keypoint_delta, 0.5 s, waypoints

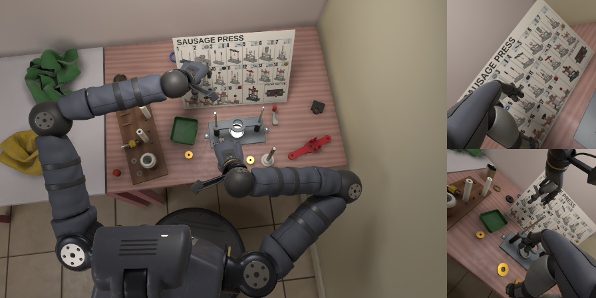R -4 928 218, 1 100 0, -24 0 97, 68, tips 15 5 124, 24 89 125, 7 89 125, -10 40 66, -22 39 60. L -77 925 467, 0 100 0, -37 0 -93, 79, tips 15 0 125, 24 -94 126, 7 -94 125, -10 -40 66, -21 -40 59. Base. Camera 1869, 0 96 27, 100 0 0

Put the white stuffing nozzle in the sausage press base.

R340533515491500503507499497t500500500i500500500m500500500r500500500l500500500 L337504534499499496502499505t500500500i500500500m500500500r500500500l500500500 B500500500
